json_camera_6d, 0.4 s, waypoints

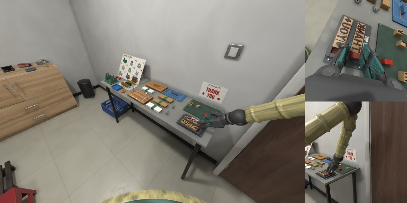R 351 149 774, -50 28 82, 65 -51 57, 32. Base. Camera 640, 0 -79 -61
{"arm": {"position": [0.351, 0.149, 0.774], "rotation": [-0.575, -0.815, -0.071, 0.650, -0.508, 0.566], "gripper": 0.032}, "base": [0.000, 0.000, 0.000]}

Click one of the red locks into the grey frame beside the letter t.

{"arm": {"position": [0.353, 0.154, 0.780], "rotation": [-0.552, -0.832, -0.050, 0.651, -0.468, 0.598], "gripper": 0.023}, "base": [0.000, 0.000, 0.000]}
